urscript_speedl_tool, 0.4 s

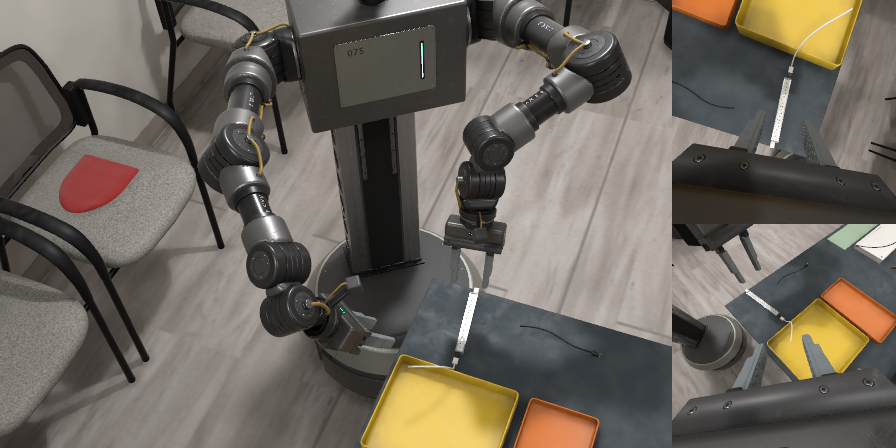R -51 1271 859, 64 72 25, 52 -17 -84, 50. L 130 1360 1034, -13 91 -40, -95 0 30, 50. Camera 1483, -7 75 66, 100 10 0

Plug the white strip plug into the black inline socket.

halt
